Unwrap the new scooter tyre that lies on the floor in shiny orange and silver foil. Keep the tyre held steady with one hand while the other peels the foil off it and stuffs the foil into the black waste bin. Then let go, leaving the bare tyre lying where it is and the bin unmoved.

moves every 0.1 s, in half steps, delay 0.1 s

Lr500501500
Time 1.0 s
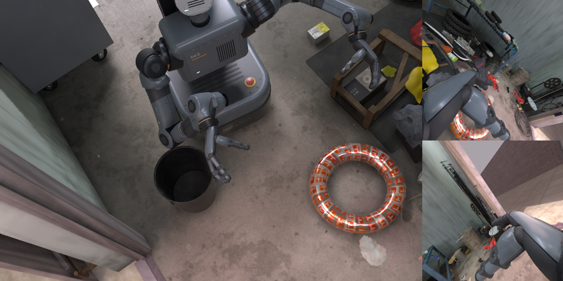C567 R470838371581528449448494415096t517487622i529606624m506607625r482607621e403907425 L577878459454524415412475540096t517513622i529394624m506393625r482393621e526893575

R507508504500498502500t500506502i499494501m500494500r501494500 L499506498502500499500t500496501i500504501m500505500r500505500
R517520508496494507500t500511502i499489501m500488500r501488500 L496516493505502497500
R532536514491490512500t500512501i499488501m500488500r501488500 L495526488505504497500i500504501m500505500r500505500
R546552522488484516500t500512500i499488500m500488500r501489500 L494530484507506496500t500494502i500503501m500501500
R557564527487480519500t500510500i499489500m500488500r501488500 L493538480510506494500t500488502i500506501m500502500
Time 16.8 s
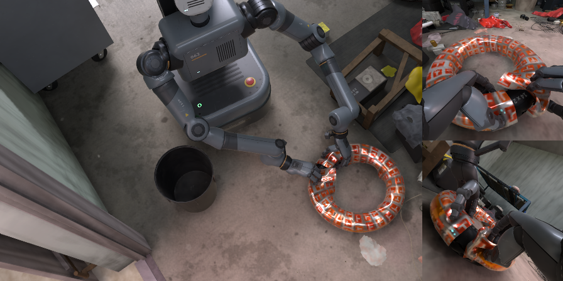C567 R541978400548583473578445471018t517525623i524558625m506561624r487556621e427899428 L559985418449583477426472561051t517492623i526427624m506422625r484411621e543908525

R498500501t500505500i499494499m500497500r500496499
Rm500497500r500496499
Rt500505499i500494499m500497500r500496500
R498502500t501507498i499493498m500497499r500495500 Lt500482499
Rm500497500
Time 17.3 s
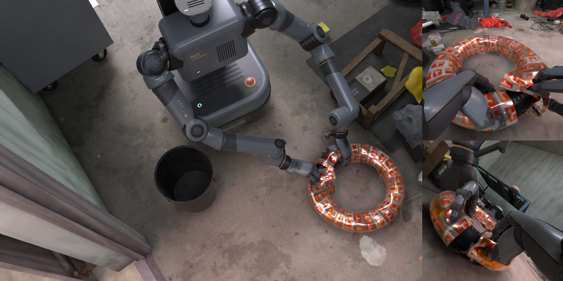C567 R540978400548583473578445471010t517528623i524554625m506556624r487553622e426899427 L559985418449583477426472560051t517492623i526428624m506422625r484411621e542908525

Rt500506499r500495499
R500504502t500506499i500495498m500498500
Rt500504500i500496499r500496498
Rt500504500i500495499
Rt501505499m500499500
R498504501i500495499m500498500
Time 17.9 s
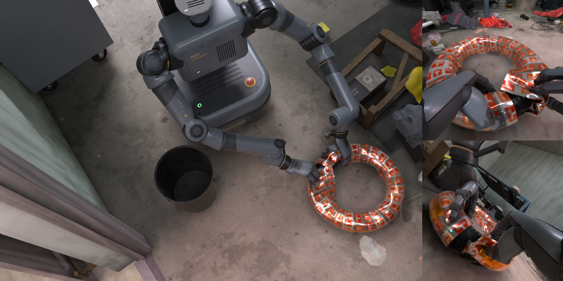C567 R540977400548583473578445471004t517531623i524550624m506553624r487550622e426898426 L559985418449583477426471560051t517492623i526428624m506422625r484412621e543908525

R498502501t501506499i500495498
R496500501
R495498503t501508498i500495498m500497499 Lt501481499r500502500
R496492501t501510498i500495498
R501484496t501511497m500497499
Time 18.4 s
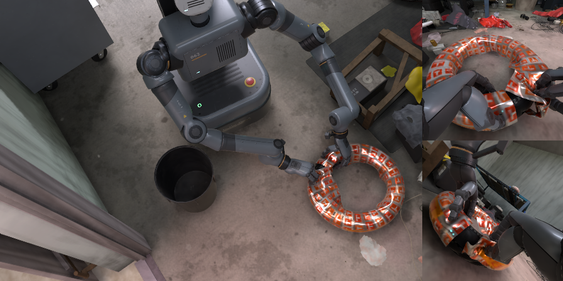C567 R540977400548583473578445471002t517530623i523547624m506552624r487549621e425898425 L559985418449583477426471560051t517492623i526428624m506422625r484412621e543908525

R507474489498498501500t501512497i500495498m500497499
R513458483496496501500t501513497i500495498m500496499
R516446477496494501500t501514497i500495498
R520432470496494501500t502515496i500494498r500499500
R523424465495492503500t502516495i499493497m500495498
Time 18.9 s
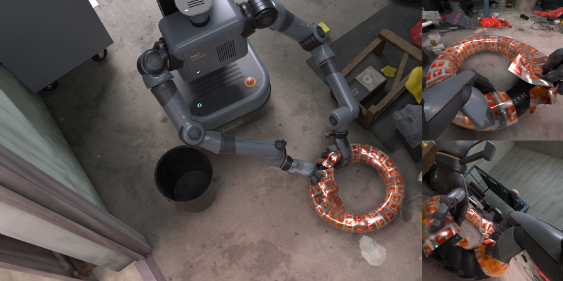C567 R542966395549583472580445475000t517532624i523546623m506550625r487547620e425892420 L559985418449583477426471561051t517492623i526428624m506422625r484412621e543908525

R524422463493492502500t502517495
R524424463493492502500t502517494i499491496m500494497r500499499 Li500505499
R520434468496494501500t502519494e521434482
R517446473496496501500i499490496m500494497e525434490 Lt500480498
R511462482498496501500t502520493i499489495e526446494
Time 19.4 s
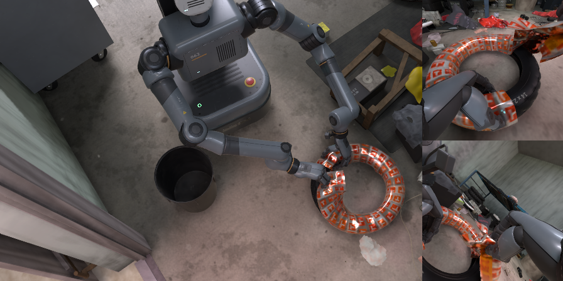C567 R548947387549582471582445483000t517533624i523547624m506550625r488546620e429875413 L559985418449583477426471561051t517492624i526428624m506422625r484412621e543908525

R507474487498498501500t502521493m500493497e517460498
R504488493t503523492i499489495m500493496e510482500
Rt503524491i499488495m500492496e504496501
Rt503525490
Rt503526490i499487494m500491496
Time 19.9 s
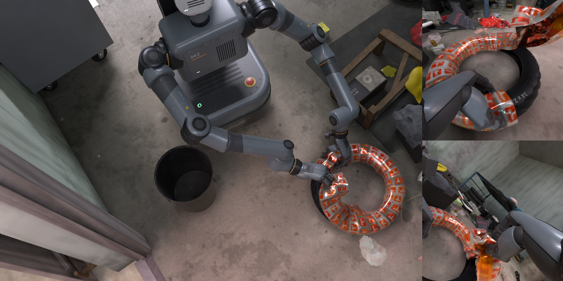C567 R549942384549582470582445485000t516533624i523547624m506550625r488546620e433866412 L559985418449583477426472560051t517492623i526428624m506422625r484412621e542908525

Rt503527489i499486493m500491495r500499500
Rt504528489i499485493
Rt504529488m500490494
Rt504529488i499484492r500499500
Rt504530487i499483492
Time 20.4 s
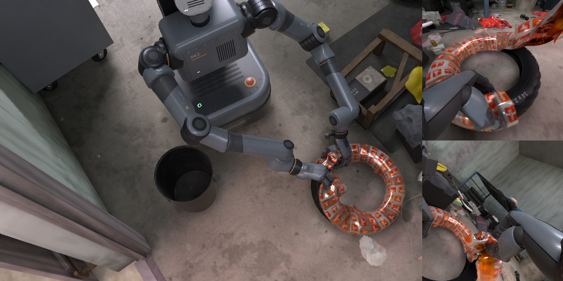C567 R549942384549582470582445485000t516534623i523547624m506550625r488545620e433866412 L559985418449583477426472560051t517492623i526428624m506422625r484412621e542908525

Rt505531486m500489494r500499499
Rt505531486i499482491
Rt505532486i498481491m500488494
Rt505533485
Rt505534484i498480490m500488493
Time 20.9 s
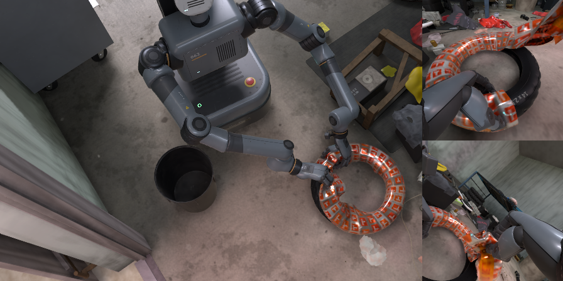C567 R549942384549582470582445485000t516535623i523547624m506550625r488544619e433866412 L559985418450583477425472560051t517492623i526428624m506422625r484412621e542908525

Rt506535483m500487493
Ri498480489
Rt506536482i498479489
Rt506537481i498478488m500486492
Rt506538481r500499500
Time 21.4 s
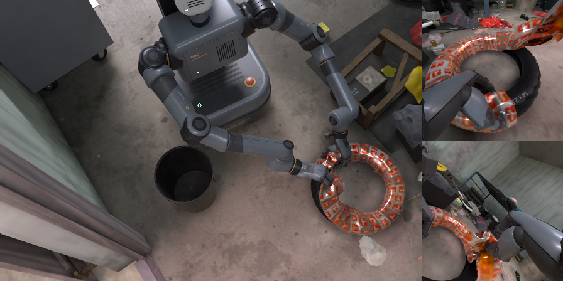C567 R549942384549582470582445485000t516535623i524548624m506550626r488544619e433866412 L559985418450583477425472560051t517492623i526428624m506422625r484412621e542908525

Rt506538480
Rt507539479i498477487
Rt507540478i498476486m500485491r500499500
Rt507541477
Ri498475486r500499499
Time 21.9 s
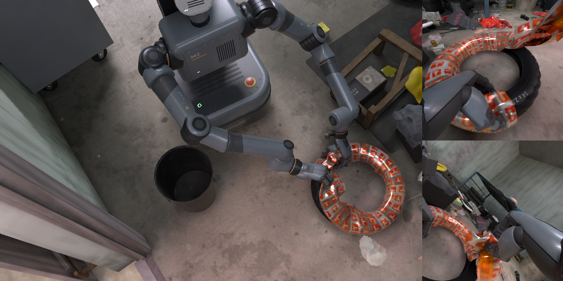C567 R549942384549582470582445485000t516536623i524548624m506550626r488543619e433866412 L559985418450583477425472560051t517492623i526428624m506422625r484412621e542908525

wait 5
L500502500500500500500
hold
hold
hold
hold
L500500500500500500500
hold
hold
Lr500502500
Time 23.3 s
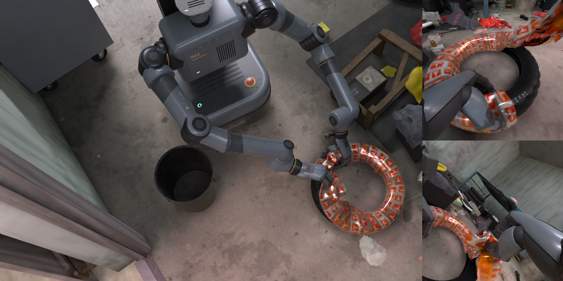C567 R549942384549582470582445485000t516536623i524548624m506550626r488542618e433866412 L559985418449583477426472561051t516492623i526428624m506422625r484412621e543908525

L500500500
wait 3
Lt501480499m500508499
Lt501488501i500497501m500501500r500499500
Lt500502501i501484501m500489500r499494500
Lt500510500i502477501m500484500r499492500
Lt500512499i502481499m500484499r499493500
hold
Lt500504499
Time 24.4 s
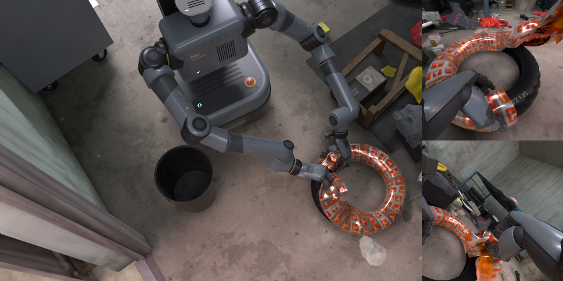C567 R549942384549582470582445485000t516536623i524548624m506550626r488542618e433866412 L559985418449583477426472561076t516500624i528407625m506407625r483405621e543908525

Lt500501500i500499500
hold
hold
L498496500500498500500
L493484496498490500500
L485474486497482497500
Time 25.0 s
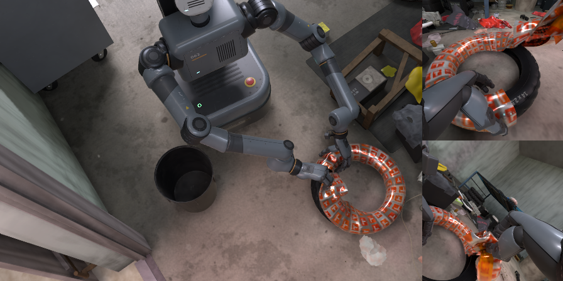C567 R549942384549582470582445485000t516536623i524548624m506550626r488542618e433866412 L559985418450583476425472560084t516504623i528404625m506403624r483404621e543908525

L472478462493476496500
L459492440488470497500
L453512431488468497500e448544460
L458530436489468495500t500496500i500504500m500504500r500503500
L470542453491474496500t500491500i499509500m500509500r501509500e450532459
